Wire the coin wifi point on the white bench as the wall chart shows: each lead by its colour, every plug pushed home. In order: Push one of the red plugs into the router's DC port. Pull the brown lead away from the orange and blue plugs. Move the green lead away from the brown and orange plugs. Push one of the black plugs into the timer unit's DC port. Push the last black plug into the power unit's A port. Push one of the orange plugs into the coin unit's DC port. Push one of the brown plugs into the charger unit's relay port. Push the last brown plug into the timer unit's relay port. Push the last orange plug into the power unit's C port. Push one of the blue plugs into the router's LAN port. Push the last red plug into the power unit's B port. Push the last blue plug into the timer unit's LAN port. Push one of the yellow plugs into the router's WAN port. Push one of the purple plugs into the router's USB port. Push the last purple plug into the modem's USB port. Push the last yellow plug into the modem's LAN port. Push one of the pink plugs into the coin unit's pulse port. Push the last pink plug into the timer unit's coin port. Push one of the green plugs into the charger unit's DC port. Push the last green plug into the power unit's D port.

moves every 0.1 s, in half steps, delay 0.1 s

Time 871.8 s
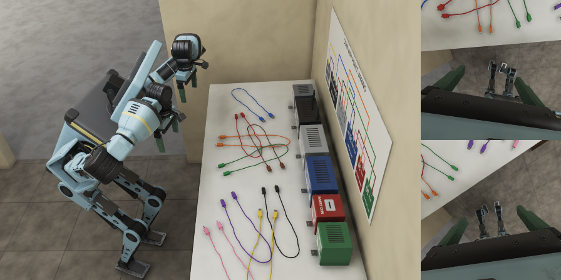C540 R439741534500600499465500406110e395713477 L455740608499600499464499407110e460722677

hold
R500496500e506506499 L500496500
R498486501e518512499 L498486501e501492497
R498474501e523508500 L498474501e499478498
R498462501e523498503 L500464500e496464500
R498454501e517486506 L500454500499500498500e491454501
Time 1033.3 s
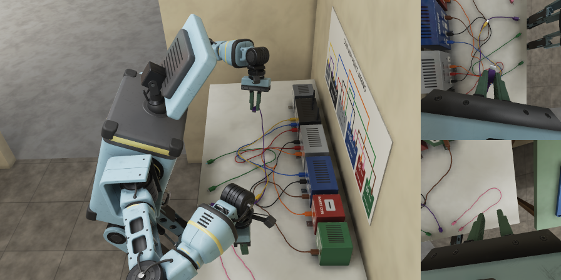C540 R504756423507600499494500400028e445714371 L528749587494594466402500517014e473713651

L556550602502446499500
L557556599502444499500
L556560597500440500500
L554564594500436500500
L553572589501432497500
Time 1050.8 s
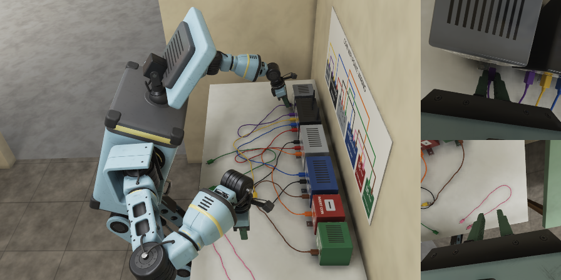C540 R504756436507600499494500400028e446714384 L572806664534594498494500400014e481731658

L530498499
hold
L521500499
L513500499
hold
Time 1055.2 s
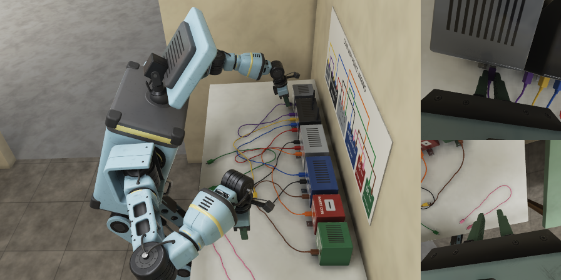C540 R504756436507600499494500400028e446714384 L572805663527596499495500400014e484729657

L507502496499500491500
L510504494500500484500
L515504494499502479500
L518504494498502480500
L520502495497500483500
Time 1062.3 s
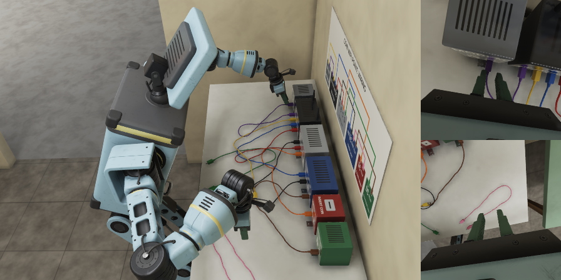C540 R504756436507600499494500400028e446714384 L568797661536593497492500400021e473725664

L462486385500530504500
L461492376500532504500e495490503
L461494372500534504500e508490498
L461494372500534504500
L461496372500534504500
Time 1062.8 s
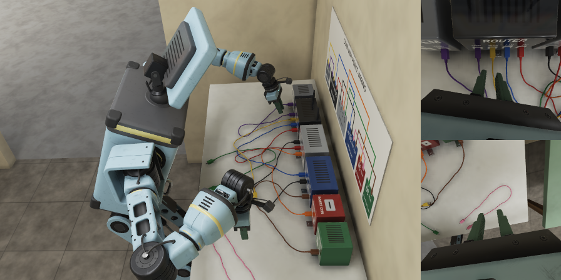C540 R504756436507600499494500400028e446715384 L558793629530595489464501407021e472723665

L462494374500532504500
L460496375500532504500
L460496375500534504500e544502472
L460496375502534503500e551500465
L460494375502532503500e556504457
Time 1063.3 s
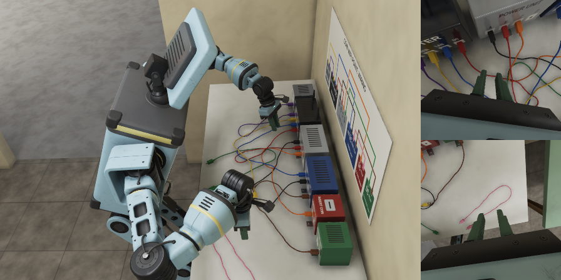C540 R504756436507600499494500400028e446714384 L547792595522596482437500423021e482724658

L460494375502532503500e559508451
L461494376502532503500e561506443
L461494376502532503500e563506434
L459494376502532503500e564504424
L459496376504534502500e562504417
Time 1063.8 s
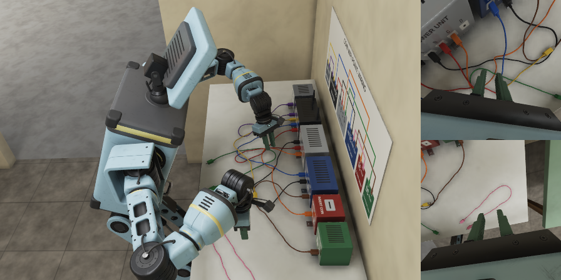C540 R504756436507600499494500400028e446714384 L536790562514597479417500445021e499726642

L461494376503534501500e559504407
L461494376503532501500e553504401
L460494377503532501500e548504392
L461496379503532501500e540502388
L461502379503534501500e531504384
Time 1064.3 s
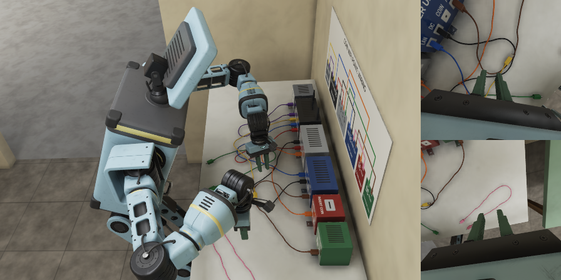C540 R504756436507600499494500400028e446714384 L526789529506598479404500473021e513727614

L463512387503532501500e520510386
L467524398503528501500e509516397
L474528425503522501500
L484522454500514500500
L491518477500508500500
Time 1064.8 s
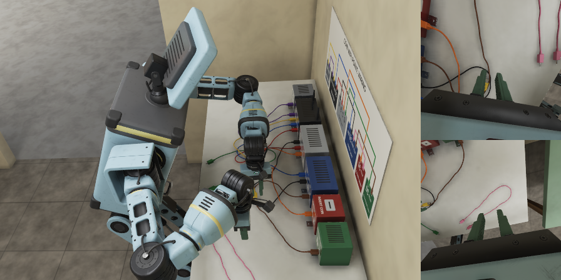C540 R504756436507600499494500400028e446714384 L517793503500598481400500498021e516730589

L497510488
L501504495499502498500
L499500498
hold
hold
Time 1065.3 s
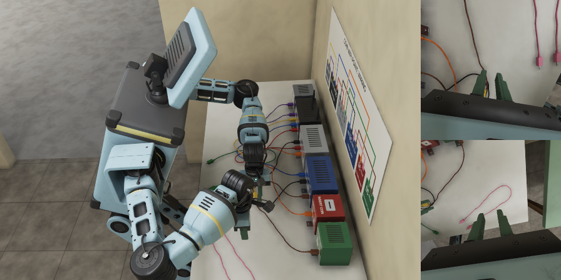C540 R504756436507600499494500400028e446714384 L516795500500598481400500501021e516731588

hold
B500504500
B500511500
B500519500
B501525500
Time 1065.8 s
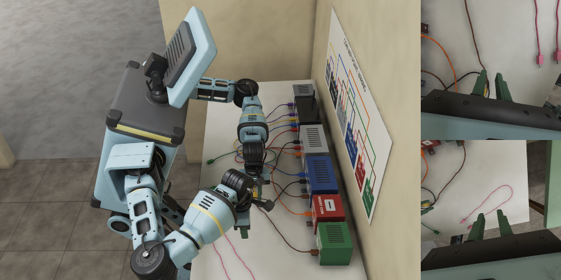C540 R504756440507600500494500400028e446714388 L516795504500598481400500501021e516731592

B501529500
B500530500
B500528500
B500522500
B500515500
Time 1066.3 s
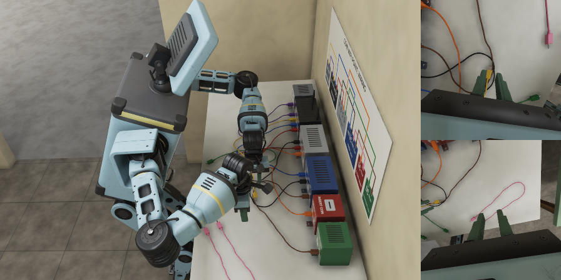C540 R505756455507600499494499400028e447714403 L517795520500598481400500501021e517731607

hold
hold
hold
hold
hold
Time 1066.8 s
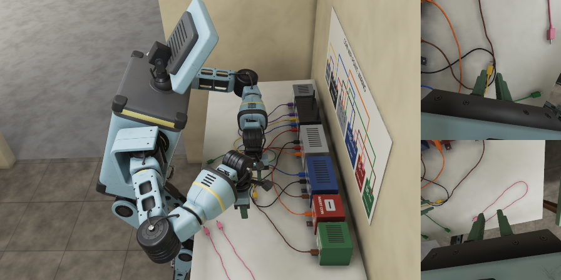C540 R505756456507600499494500400028e447714404 L517795521500598481400500501021e517731608

L501500502
hold
hold
hold
hold
L499510503500500507503
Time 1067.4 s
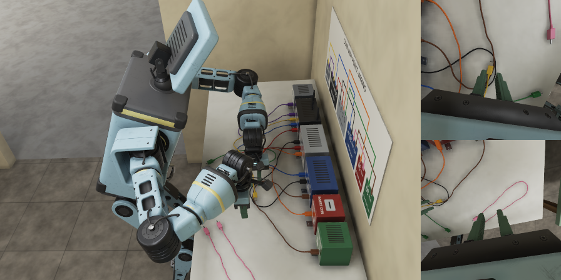C540 R505756456507600499494500400028e447714404 L518795521500598481400500501021e517731608

L499522503500500516500
L499540505501502530500
L498552508501502537500
L498556508501502530500
L499550505500502516500
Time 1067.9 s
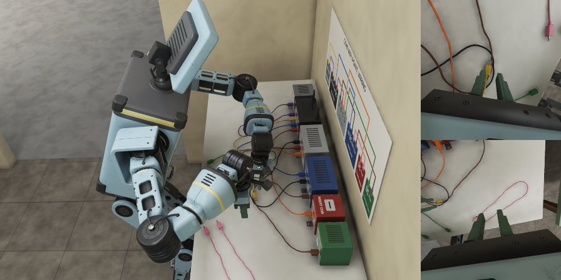C540 R505756456507600499494500400028e447714404 L517804522478596482403478502024e515741607

L498536501
L498524501
L500514500
L501508502500498500476
hold
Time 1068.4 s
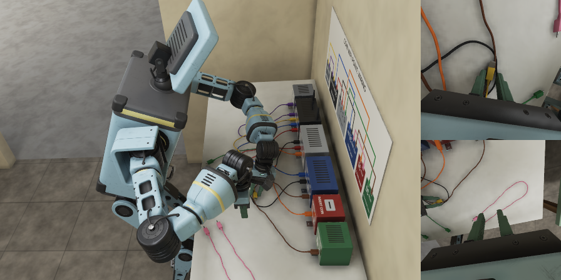C540 R505756456507600499494500400028e447714404 L517812522473595482404473503023e513745607

L500500500500500500500
hold
hold
hold
L500486500500498500500
L501470502499494498500
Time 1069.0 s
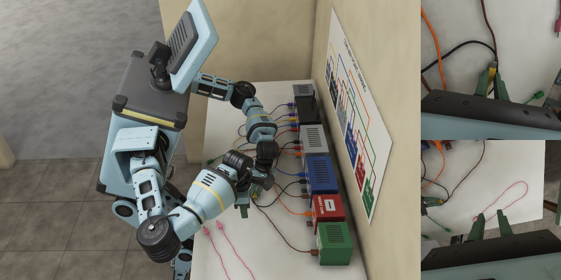C540 R505756456507600499494500400028e447714404 L517811523473595481404473502014e513744607

L504448507501486497500e511466522
L503434517501478497500e513458537
L504438549500466496500e510462571
L505456583499456494500e501470607
L511470608500454493500
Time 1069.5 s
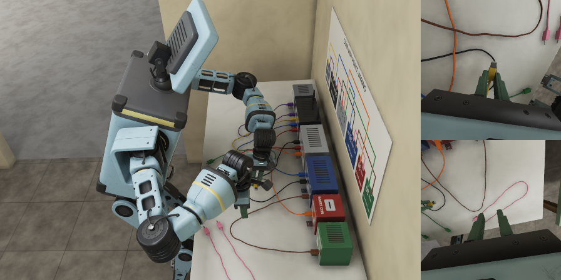C540 R505757456507600499494500400028e447714404 L518798530482596477404477481014e515735623

L513480620501456495500
L517486623502462496500
L520490623502468496500e456480614
L522494627504472495500e448478608
L522496627502476496500e439480601
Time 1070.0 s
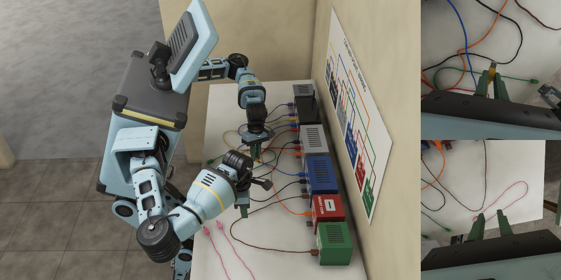C540 R505756456507600499494500400028e447714404 L523793566498597474418484446014e505730655

L525496625503478498500
L525496625503480498500
L526496626503482498500
L525498625502482496500
L525498625502480496500e426478560
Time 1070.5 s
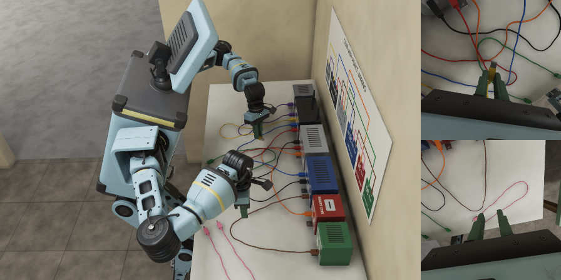C540 R505756456507600499494500400028e447714404 L529792596504597476428486432014e485726677

L526498626503480498500
L531498626503478498500
L532500625503478498500
L536504623505476497500
L542506622505474497500
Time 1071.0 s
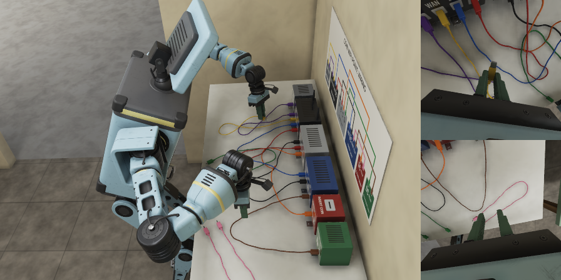C540 R505756456507600499494500400028e447714404 L538792633512597480444490418014e469723687

L547508619505472497500
L553512617505470497500
L563516614507468496500e515498494
L569520603507466496500
L566522587507466496500
